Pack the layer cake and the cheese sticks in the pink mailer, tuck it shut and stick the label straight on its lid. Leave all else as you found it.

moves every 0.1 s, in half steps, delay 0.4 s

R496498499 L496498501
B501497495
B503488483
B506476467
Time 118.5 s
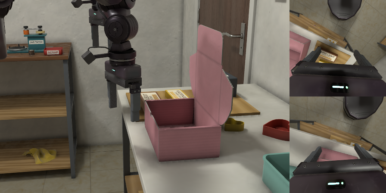C517 R487581476500600500448500586110e452482418 L467554555500600500448500585110e397448579

B508465452
B510458441
L502500490 B510453435
B510451433
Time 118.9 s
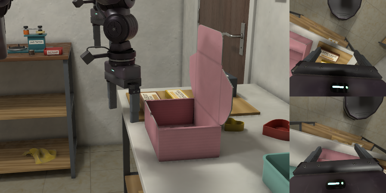C517 R487580471500600499451501587110e452482414 L470553550500600500451500587110e400448577

B510453435
B509459441
B507466451
B505476466
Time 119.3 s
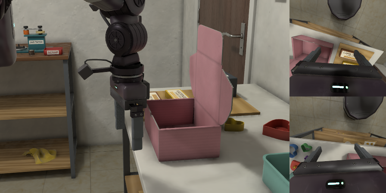C517 R492581433499600500468500595110e446482387 L489554514499600500468500595110e423449556

B503488482
hold
hold
hold
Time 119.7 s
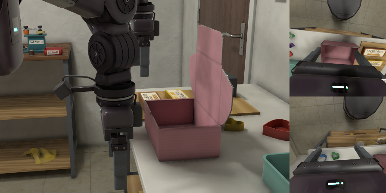C517 R488581399500600501484499599110e434482360 L499554479500600501484499599110e442448531

L499500496
hold
hold
hold
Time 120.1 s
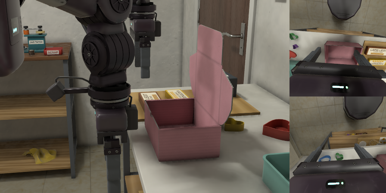C517 R486581397500600500486500599110e432482356 L499553477500600500486500599110e445448527

R497496505
hold
hold
R512498509503488486460 L500510527500490500492
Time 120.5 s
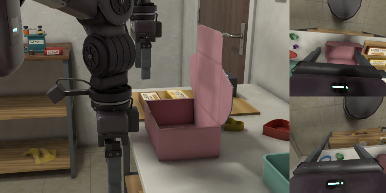C517 R487581396500600500486500599110e432482356 L499554475500600501486499599110e445449526

R529500519505476468460e469510491 L502524556500478500500
R541500528503468451460e458484496 L504532579500464500500
R546500533497462440500e454468502 L506536592500454500500
R547498535492456435500e464472506 L506540598500448498500
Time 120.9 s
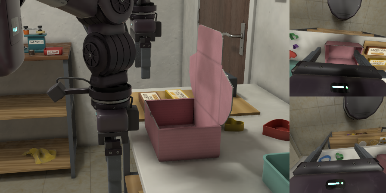C517 R487581396501600500485500599110e432482356 L499554477500600500485500599110e445448526

R550496534485452433460e479486503 L506542598500444498500e522528573
R549490530473450438460 L506540598500440500500e528544593
R547488529463448446460 L508542598500436500500e526558600
R542486530456444459470 L508542600500434500500e520566601
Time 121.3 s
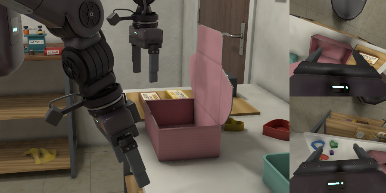C517 R497582403537593506461510591096e424480355 L501562494500600500457500590102e448450536

R538482531447440469500 L505542602500432500500e510572599
R536480533443436479500 L507542602500434498500e501578595
R534478532441434489500 L507544602500436498500e492582588
R532478532440434492500 L507544602500440500500e484582578
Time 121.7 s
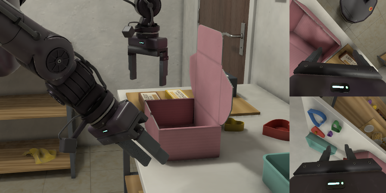C517 R507580409569571510441549564038e422480355 L503571516500600500420500560102e453459556

R528478531442432495500 L507542602500446500500e479572563
R527478527448434496500 L505536587500458500500e481558547
R523478526453438499500 L502526562500474500500e487538528
R520480521457440500500e513650495 L501516541502484500500e495520511
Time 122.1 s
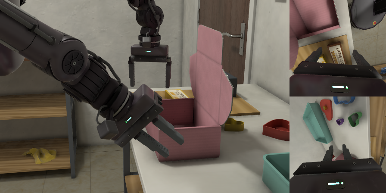C517 R516576416573567516432573505030e425486353 L505581538500600499401500514102e452475578

R519482517461442499500e526664514 L500506518502492498500
R518482519463440500500e550642534
R517480524461434501500
R520476529460426503500
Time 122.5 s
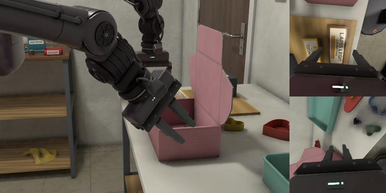C517 R522571423564573523446564446030e428499351 L506589556500600499401500486102e448488590

R520476529465426502500e591520550
R517478526473434502500e572484533
R514478520477440501500e562458524
R516476520480436499500e559440522
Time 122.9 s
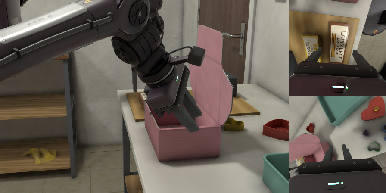C517 R527567427551581529482543412030e437527357 L506589557500600500401500484102e447489591

R519474523482432498500e560428526
R523472526484426498500e560420534
R526468531486418499500e565412550
R530466531491414496500e562410561
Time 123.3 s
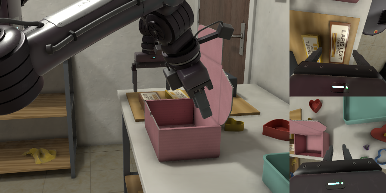C517 R532563433534588533529524407030e454525364 L506589557500600500401500484102e447489591

R531464534495414493500e559414575
R535464535499414487500e554414588
R537466537504418484500e549418601
R536470533506432485500e535432598
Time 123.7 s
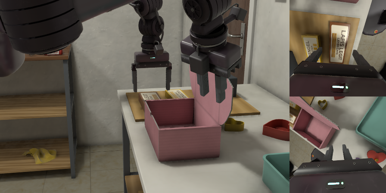C517 R537557439513592538577515438030e466508372 L506589557500600500401500484102e447489591

R527476525506452485500e523456577
R515486514503472488500e513476550
R505494505501486494500e507488530
R500498500
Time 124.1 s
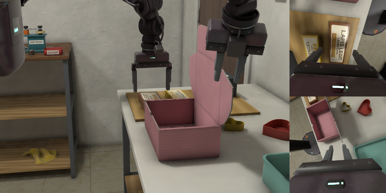C517 R546550447496591541600507495030e477489389 L506589557500600500401500484102e447489591

hold
R496502501500500500500
hold
hold
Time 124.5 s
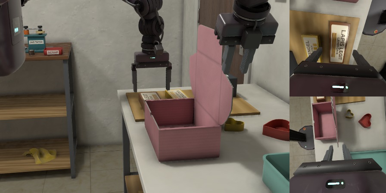C517 R550547450494591542599500515030e480482400 L506589557500600500401500484102e447489591

hold
R494498499
R492498498 L496496499
R490498498
hold
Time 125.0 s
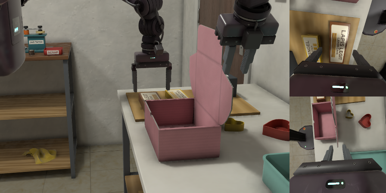C517 R550547450494591542599500515030e480482400 L506589557500600500401500484102e447489591

hold
hold
L498518500
L498538498
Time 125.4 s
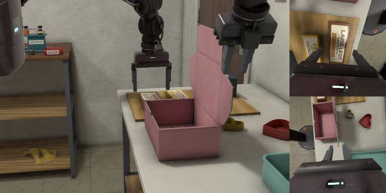C517 R549547450494591542599500515030e480482399 L506589557500600500401500484102e447489591

L498548498
L496548499
L496540499
L498526500
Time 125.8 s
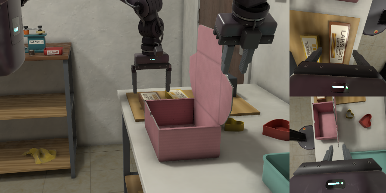C517 R549547450494591542599500515030e480482399 L506592557500600500401500484102e447489591

L498512500
L498504500
hold
hold
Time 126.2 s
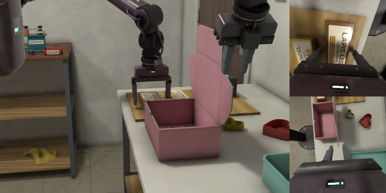C517 R549547450494591542599500515030e480482399 L506601556500600500401500484102e450494590

hold
L498498500500500500462
hold
hold
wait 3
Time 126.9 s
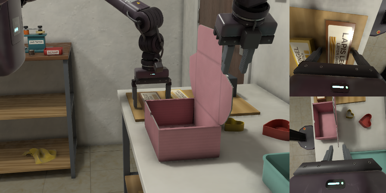C517 R549547450494591542599500515030e480482399 L506603556500600500401500484102e450495589

hold
hold
L496482499
L496456499
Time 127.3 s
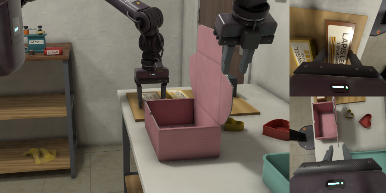C517 R549547450494591542599500515030e480482399 L506603556500600500401500484068e450495589

L499424494
L501400486
L506404464
R496500499 L513428433
